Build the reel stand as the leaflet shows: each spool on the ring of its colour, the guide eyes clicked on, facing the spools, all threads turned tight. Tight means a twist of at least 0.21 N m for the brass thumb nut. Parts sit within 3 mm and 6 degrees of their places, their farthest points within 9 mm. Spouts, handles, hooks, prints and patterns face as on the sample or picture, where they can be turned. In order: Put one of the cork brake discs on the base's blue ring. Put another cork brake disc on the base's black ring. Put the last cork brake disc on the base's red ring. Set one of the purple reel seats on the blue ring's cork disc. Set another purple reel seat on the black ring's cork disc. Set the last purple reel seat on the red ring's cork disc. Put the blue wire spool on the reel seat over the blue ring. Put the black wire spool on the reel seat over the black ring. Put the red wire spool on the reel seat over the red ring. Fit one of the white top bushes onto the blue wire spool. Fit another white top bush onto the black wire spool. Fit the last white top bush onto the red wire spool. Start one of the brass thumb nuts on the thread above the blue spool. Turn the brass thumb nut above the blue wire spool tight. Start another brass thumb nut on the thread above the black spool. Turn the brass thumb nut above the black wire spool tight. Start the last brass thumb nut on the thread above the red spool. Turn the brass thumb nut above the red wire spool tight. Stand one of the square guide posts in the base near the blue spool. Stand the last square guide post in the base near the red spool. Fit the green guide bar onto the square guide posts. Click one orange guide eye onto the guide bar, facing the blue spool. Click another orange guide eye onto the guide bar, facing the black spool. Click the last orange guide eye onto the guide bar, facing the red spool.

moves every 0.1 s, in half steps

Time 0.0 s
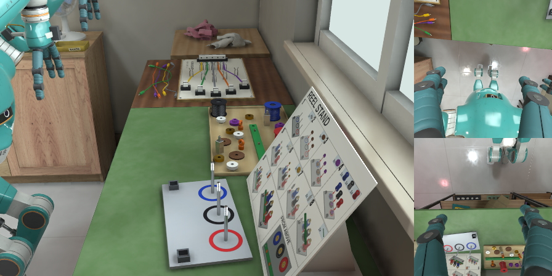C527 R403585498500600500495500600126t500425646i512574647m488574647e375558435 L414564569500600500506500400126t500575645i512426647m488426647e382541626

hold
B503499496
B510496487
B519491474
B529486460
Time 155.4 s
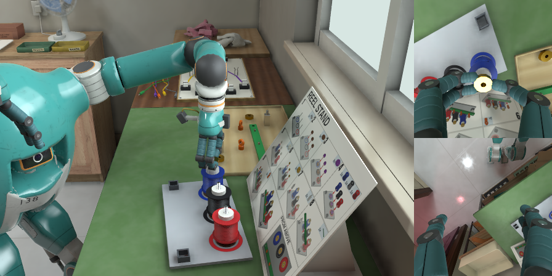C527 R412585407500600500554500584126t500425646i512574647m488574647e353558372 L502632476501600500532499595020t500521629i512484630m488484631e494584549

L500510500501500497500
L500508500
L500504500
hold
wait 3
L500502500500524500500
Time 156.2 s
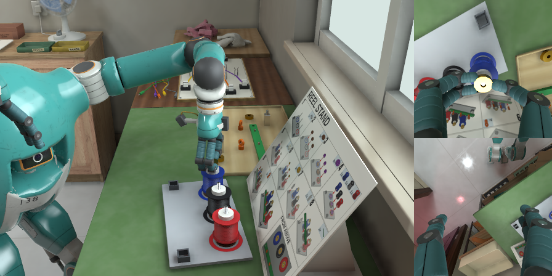C527 R412585407500600500554500584126t500425646i512574647m488574647e353558372 L502633476502600500532499595020t500521629i512484630m488484631e494585549

L500502500500550500500
L500502500500576500500
L500502500500594500500
L500502500500602500500
L500502500500604500500e499500503
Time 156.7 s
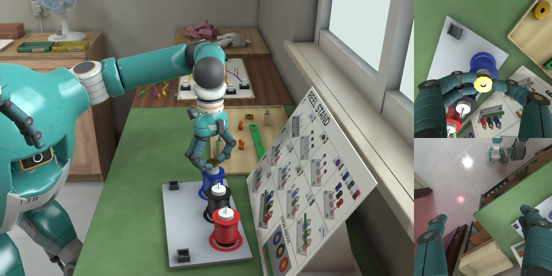C527 R412585407500600500554500584126t500425646i512574647m488574647e353558372 L501633476502600499587499550020t500521629i512484630m488484631e495587550

L498502501500606500500
L498502501500606500500
L500502500501606502500
L500502500502606499500
L500502500500604500500
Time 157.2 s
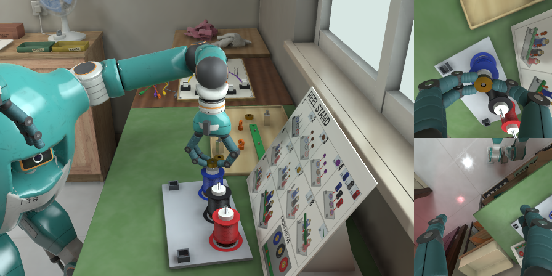C527 R412585407500600500554500584126t500425646i512574647m488574647e353558372 L501634476499600499589500455020t500521629i512484630m488484631e495588550

L500502500500606500500
L500502500500604500500e501502497
L500502500500606500500
L500502500500606500500
L500502500500604500500
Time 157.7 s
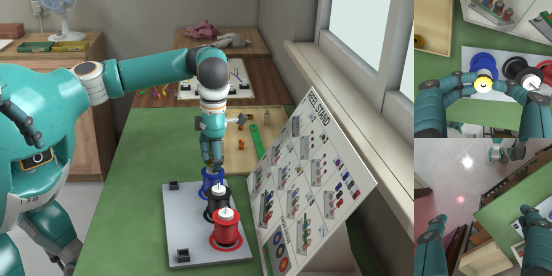C527 R412585407500600500554500584126t500425646i512574647m488574647e353558372 L501634476498600500511500401020t500521629i512484630m488484631e495590549

L501502502500604500500
L501502502500606500500
L500502500502606499500e501502494
L500502500502606499500
L500502500500604500500
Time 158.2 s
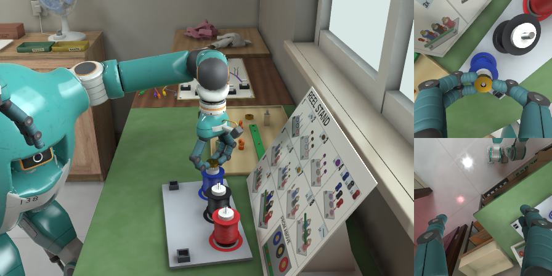C527 R412585407500600500554500584126t500425646i512574647m488574647e353558372 L502634476499600502430501429020t500521629i512484630m488484631e496592547

L500502500500604500500
L500502500500606500500
L500500500500606500500e500494500
L500500500500604500500e499482506
L500500500500604500500
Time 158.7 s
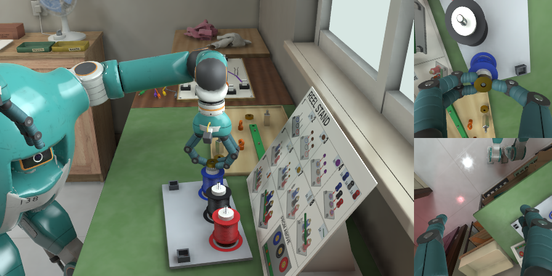C527 R412585407500600500554500584126t500425646i512574647m488574647e353558372 L502634476501600503404500529020t500521629i512484630m488484631e496591547

L500502500500606500500e501498502
L500502500500606500500t500493497i500507496
L500500500500604500500
L500500500500596500500
L500500500500562500500
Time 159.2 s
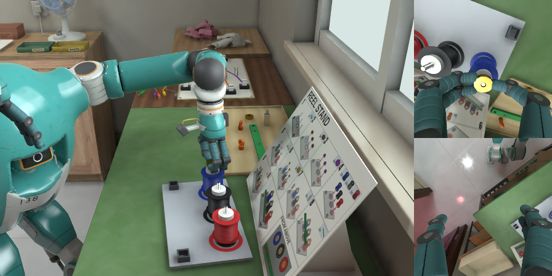C527 R412585407500600500554500584126t500425646i512574647m488574647e352558372 L502634476502600501470499595020t500521629i512484630m488484631e496592548

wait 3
L500500500500500500500
hold
hold
L499500503499496503500t500497499i500504498m500503499
L499498503499490506500t500500499i500501500m500501500
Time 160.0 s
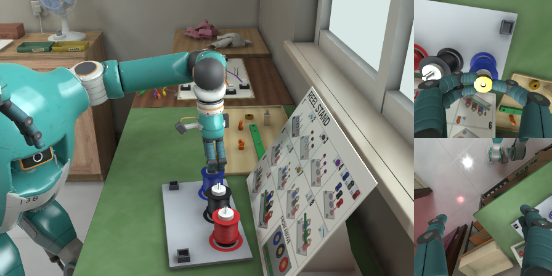C527 R412585407500600500554500584126t500425646i512574647m488574647e352558372 L502634476502600501478499598021t500521629i512484630m488484631e496593548

L499500503498472504500t500502500i500499500m500499500
L499500503500448500500t500503500i500497500m500498500e500492504
L499500503500422500500t500504500i500496499m500496499
L501500502500404500500t500505500i500492499m500492499
L501500502500396500500t500503500i500492500m500492499
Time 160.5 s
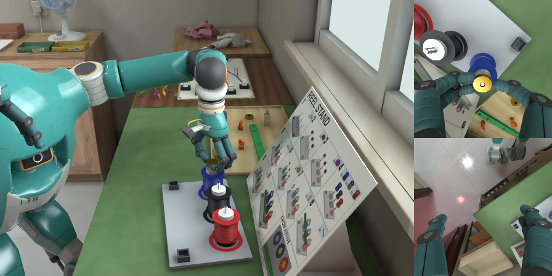C527 R412585407500600500554500584126t500425646i512574647m488574647e353558372 L501634476500600501429500571030t500526629i512479630m488479631e496592548

L500500500500394500500t500501500m500495500e497488499
L499500498500396500500i500498500
L500498500498396501500
L500500500498394501500i500501500m500501500
L500500500500394500500
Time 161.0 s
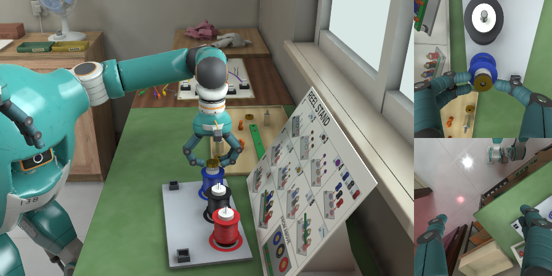C527 R412585407500600500554500584126t500425646i512574647m488574647e353558372 L502634476500600500402500479036t500527629i512474630m488474631e495590549

L500500500500396500500
L500500500500396500500e498490501
L500500500500394500500
L500500500500394500500
L500502500500396500500
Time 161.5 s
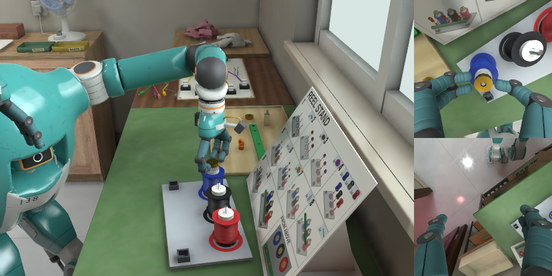C527 R412585407500600500554500584126t500425646i512574647m488574647e353558372 L502634476500600500464500407035t500527629i512475630m488475631e495588549

L500500500500396500500e498492501
L500500500500394500500
L500498500500394500500
L500500500500394500500e498492501
L500500500500396500500
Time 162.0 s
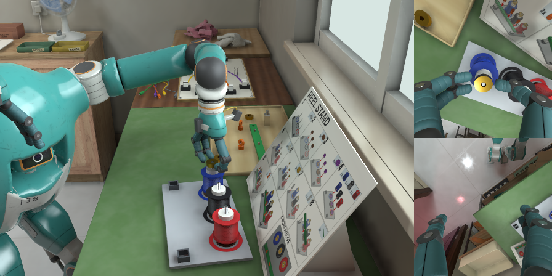C527 R412585407500600500554500584126t500425646i512574647m488574647e353558372 L501634476500600500558500419035t500527629i512475630m488475631e495586549

L500500500500396500500
L500500500500396500500e497488499
L500500500500394500500
L500498500500394500500
L500500500498396501500
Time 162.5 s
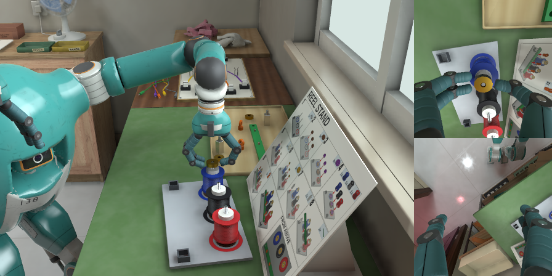C527 R412585407500600500554500584126t500425646i512574647m488574647e353558372 L501633476500600501600499505035t500527629i512475630m488475631e494584549

L500502500498396501500
L500500500500394500500
L500500500500394500500e497486502
L500500500500394500500
L500500500500402500500
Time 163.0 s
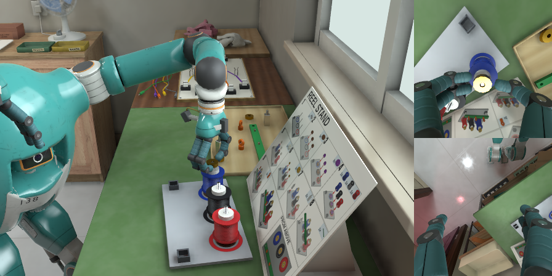C527 R412585407500600500554500584126t500425646i512574647m488574647e353558372 L501634476500600500550499586035t500527629i512475630m488475631e494582550

L500500500501440502500
hold
hold
hold
Lt500495500i500504500m500505500
L500500500500504500500
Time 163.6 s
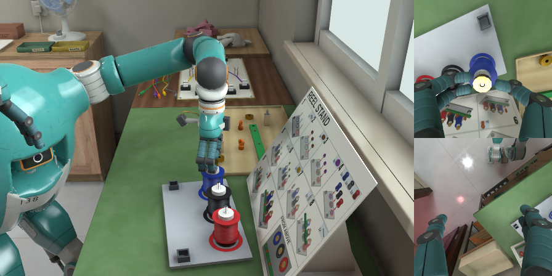C527 R412585407500600500554500584126t500425646i512574647m488574647e353558372 L501633476500600501526499597034t500526629i512475630m488475631e494582550

L500500500500506500500i500504500m500505500
L500500500500506500500t500497500i500504500m500505500
L500500500500506500500i500504500m500505500
L500500500500508500500t500497500i500504500m500501500
L500500500500518500500t500502500i500504501m500499500
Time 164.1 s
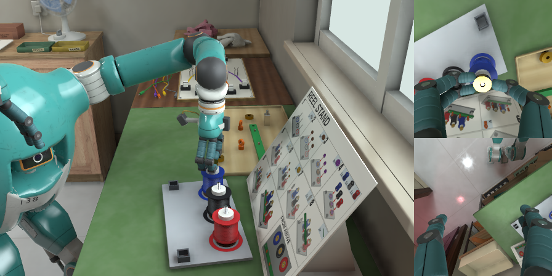C527 R412585407500600500554500584126t500425646i512574647m488574647e353558372 L501633476500600501532499595024t500522630i512481630m488481631e494582550

L500502500500536500500t500499499i500501500m500502499
L500502500500564500500t500495497i500504498m500506497
L500500500500592500500
L500500500500604500500t500494497i500504497m500506497e500500500
L500500500500606500500t500493497i500505498m500506498
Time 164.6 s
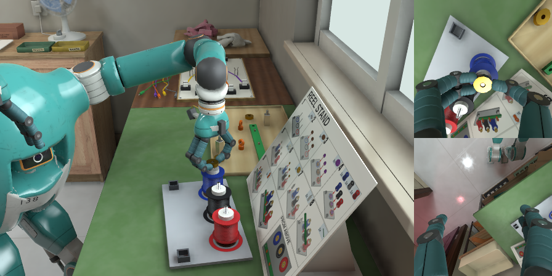C527 R412585407500600500554500584126t500425646i512574647m488574647e353558372 L502634476500600501584500555022t500521629i512482630m488482630e494583549

L500500500500604500500t500492497i500505498m500507498
L500500500500606500500t500493497i500504498m500506498
L500500500500606500500t500492497i500505498
L498500501500606500500t500491496i500506497m500508497
L498500501500606500500e501506502
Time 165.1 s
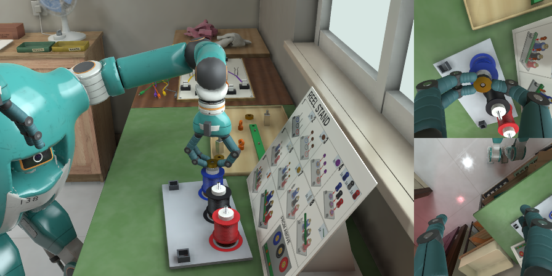C527 R412585407500600500554500584126t500425646i512574647m488574647e353558372 L502634476500600501592500460021t500521629i512483630m488483630e494586549

L498500501500606500500t500489495i500508497m500510496
L498500501500606500500
L498500501500606500500e501502497
L498500501500606500500
L498500501500606500500
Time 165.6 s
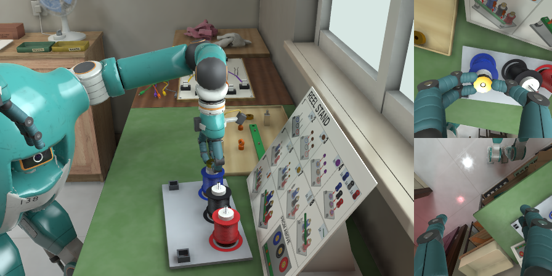C527 R412585407500600500554500584126t500425646i512574647m488574647e353558372 L502634476500600500516500401020t500521629i512483630m488483630e495587549

L498500501500606500500
L498500501500606500500
L498500501500606500500e500502500
L498500501500606500500
L498500501500606500500
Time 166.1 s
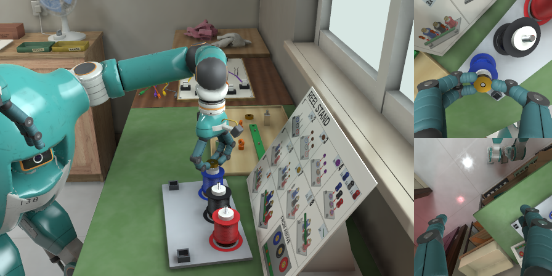C527 R412585407500600500554500584126t500425646i512574647m488574647e353558372 L502634476500600501426500433020t500521629i512483630m488483630e495589549

L499500503500606500500
L499500503500606500500
L499500503500606500500e501502497
L499502503500606500500
L499500503500606500500
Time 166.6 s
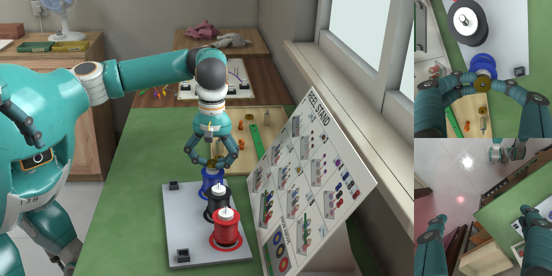C527 R412585407500600500554500584126t500425646i512574647m488574647e353558372 L501634476500600501403500526020t500521629i512483630m488483630e495591548

L501500502500606500500
L501502502500606500500e501504502
L501500502500606500500
L501500502500598500500
L501502502500560500500
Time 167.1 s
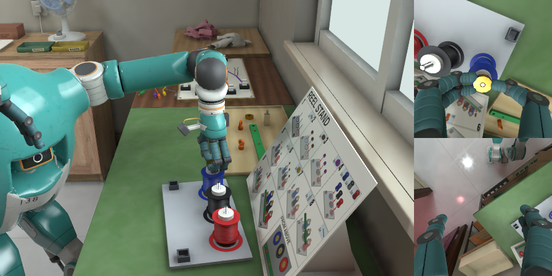C527 R412585407500600500554500584126t500425646i512574647m488574647e353558372 L501634476500600501460499591020t500520629i512483630m488483631e496593548

L501500502500522500500
hold
hold
hold
L500500500500496500500t500495498i500504498m500505498
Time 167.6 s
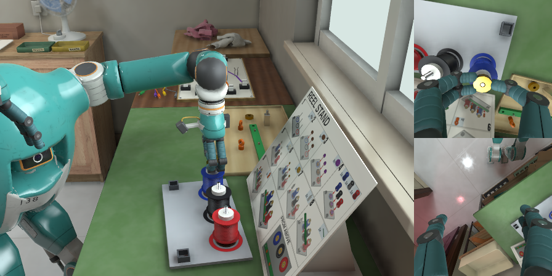C527 R412585407500600500554500584126t500425646i512574647m488574647e353558372 L501634476500600501477499597020t500520629i512483630m488483631e496593548

L500500500500488500500t500501500i500501500m500501500
L501500502500470500500t500502500i500499500m500499500
L501502502500448500500t500503500i500497500m500498500
L501502502500422500500t500503500i500496500m500497500e500490504
L500500500500404500500t500505500i500493500m500493500
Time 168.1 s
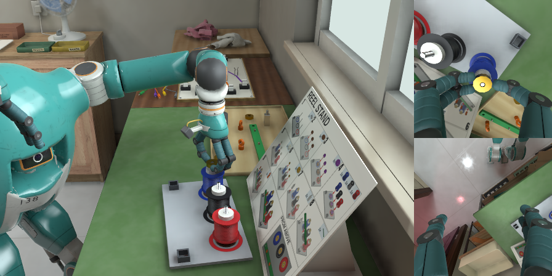C527 R412585407500600500554500584126t500425646i512574647m488574647e353558372 L502634476500600501442499582026t500524629i512480630m488480631e496592548

L500498500500396500500t500503500i500494500
L500502500500394500500
L500500500500394500500
L500500500500394500500e498490504
L500500500500396500500
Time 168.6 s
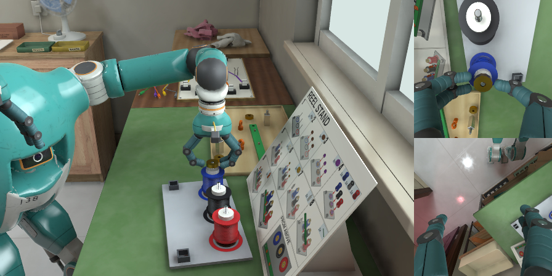C527 R412585407500600500554500584126t500425646i512574647m488574647e353558372 L502634476500600501400500497035t500527629i512474631m488474631e495590549

L500498500500394500500
L500500500500394500500
L500500500500396500500
L500500500500396500500e498490504
L500500500500394500500
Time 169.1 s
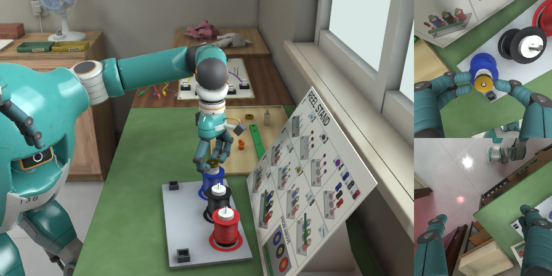C527 R412585407500600500554500584126t500425646i512574647m488574647e352558372 L502634476500600500457500410035t500527629i512474631m488474631e495589549

L499500498500394500500
L500500500500396500500
L500500500500396500500e498492501
L500500500500394500500
L500500500500394500500
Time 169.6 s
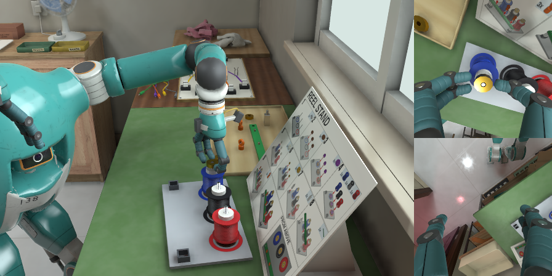C527 R412585407500600500554500584126t500425646i512574647m488574647e353558372 L501634476500600500552500415035t500527629i512474631m488474631e495587549

L500500500500396500500e497488499
L500500500500396500500
L500498500500394500500
L500500500500394500500
L500500500500394500500
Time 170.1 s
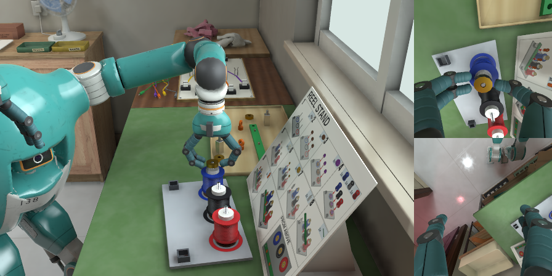C527 R412585407500600500554500584126t500425646i512574647m488574647e353558372 L501634476500600500600500497035t500527629i512474631m488474631e494585550

L500500500500396500500
L500500500500394500500e497486499
L500500500500394500500
L500500500500394500500
L500502500500396500500
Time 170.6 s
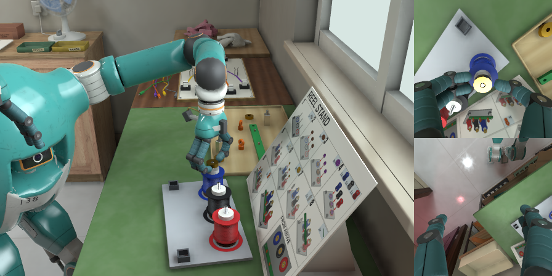C527 R412585407500600500554500584126t500425646i512574647m488574647e353558372 L501634476500600501558499582035t500527629i512474631m488474631e494583550

L500500500498402501500
L500500500498438501500
hold
hold
hold
L500500500500502500500t500493500i500505500m500506499
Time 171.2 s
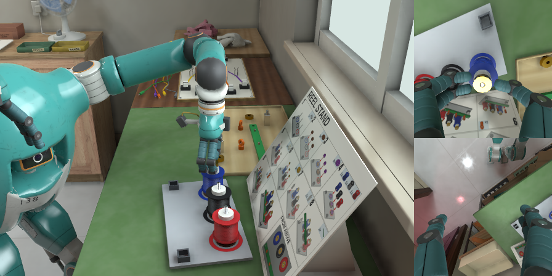C527 R412585407500600500554500584126t500425646i512574647m488574647e353558372 L502634476500600500524500597035t500527629i512474631m488474631e494582550

L500500500500504500500
L500500500500506500500i500505500
L500500500500506500500t500502500i500505500m500505500
L499500498500506500500i500505500m500505500
L499500498500508500500i500505500m500499500
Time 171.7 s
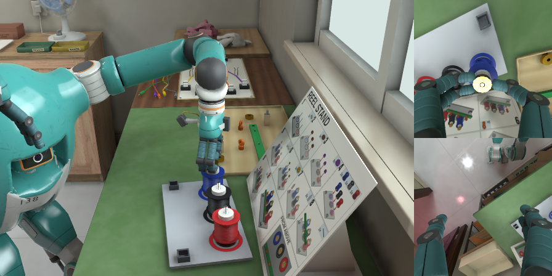C527 R412585407500600500554500584126t500425646i512574647m488574647e353558372 L501634476500600500529500596025t500523630i512481631m488481631e494582550

L500500500500518500500i500505500m500499500
L501500502500534500500t500499500i500501500m500501500
L501500502500564500500t500495498i500502498m500505498e500500500
L501500502502592499500t500493497i500504497m500507498
L501500502500604500500t500494498m500505498
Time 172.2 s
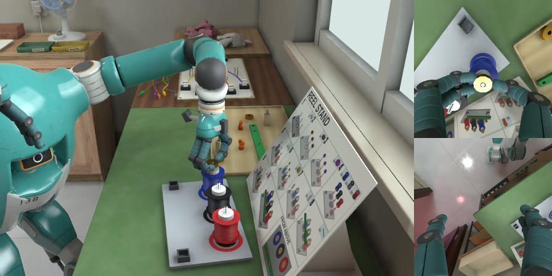C527 R412585407500600500554500584126t500425646i512574647m488574647e353558372 L501634476500600501569499572022t500522629i512482631m488482630e494583550

L500500500500606500500t500495498i500506497m500505498
L500500500500606500500t500494498m500505498e500500500
L500500500500608500500t500493497i500507497m500506497
L500500500500606500500t500492496i500507497m500507497
L500500500500606500500t500491495i500508496m500508496
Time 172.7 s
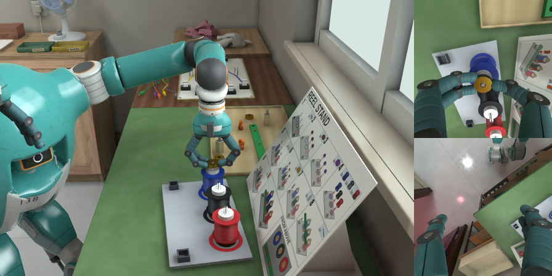C527 R412585407500600500554500584126t500425646i512574647m488574647e353558372 L502634476500600501598500481021t500521629i512483630m488483630e494585549

L500500500500608500500
L498500501500606500500t500489495i500510496m500509496
L498498501500606500500t500490496
L500500500500606500500e500500500
L500500500499606498500
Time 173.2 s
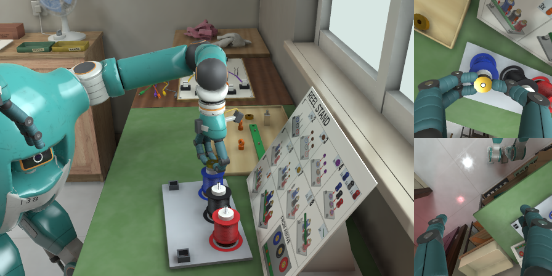C527 R412585407500600500554500584126t500425646i512574647m488574647e353558372 L502634476500600501545501411020t500521629i512484630m488484630e495587549

L498500501499606498500
L498500501500606500500
L500500500501606502500
L500500500500606500500
L498500501500608500500e500502500
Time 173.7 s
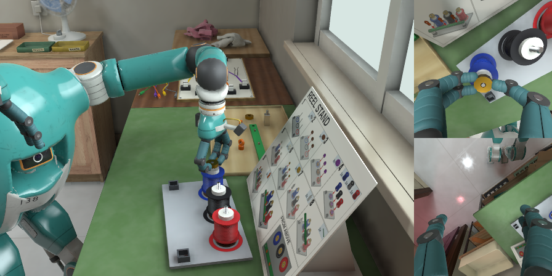C527 R412585407500600500554500584126t500425646i512574647m488574647e353558372 L502634476500600500442500419020t500521629i512484630m488484630e495589549

L498500501500608500500
L498500501500606500500
L498500501500606500500
L498500501500606500500
L498500501500606500500e500502500
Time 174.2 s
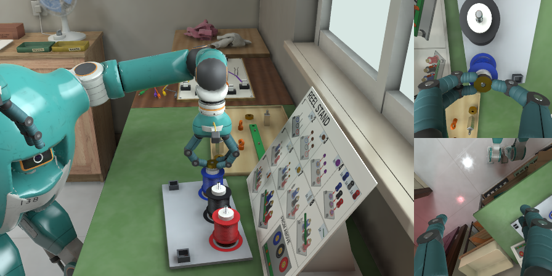C527 R412585407500600500554500584126t500425646i512574647m488574647e353558372 L502634476500600501400500505020t500521629i512484630m488484630e496591548

L498500501500608500500
L499500503500608500500
L499500503500606500500
L498500501500606500500e502500499
L498500501500600500500
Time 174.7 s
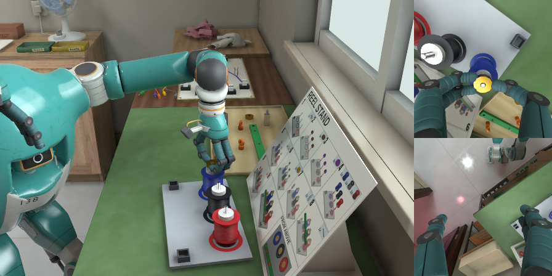C527 R412585407500600500554500584126t500425646i512574647m488574647e353558372 L501634476500600501451499587020t500521629i512484631m488484630e496592548

L499500503500562500500
L501500502500522500500
hold
hold
hold
L499500503500496500500t500494497i500505498m500505498
